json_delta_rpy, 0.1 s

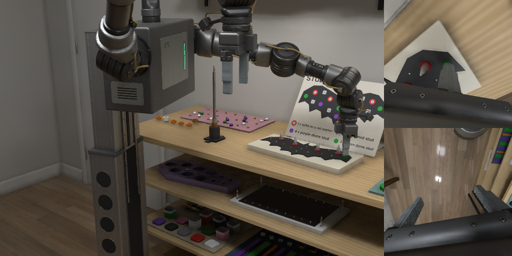R 477 -416 450, 0 0 -100, 0 100 0, 110. L 678 322 52, 0 0 -100, 33 -94 0, 0. Base. Camera 804 -1465 679, -37 88 -29, 92 38 -2

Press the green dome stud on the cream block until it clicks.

{"left": {"position": {"x": -0.3, "y": 0.3, "z": 3.5}}}
